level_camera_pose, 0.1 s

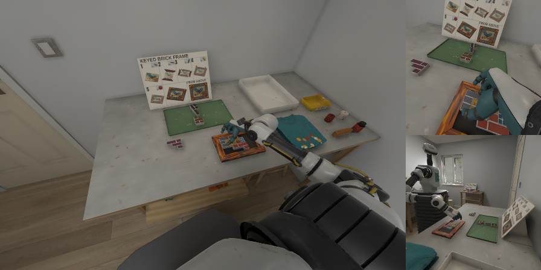R 120 599 489, -47 87 -14, -27 1 96, 43, tips 15 7 125, 16 87 126, 6 43 74, -10 40 66, -21 39 59. Base. Camera 663, 1 77 64, 100 -1 0
R530650372453587486473501596043t500500500i500500500m500500500r500500500l500500500 B500500500

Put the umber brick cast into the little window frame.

R529649373452587489478501598044t500499500
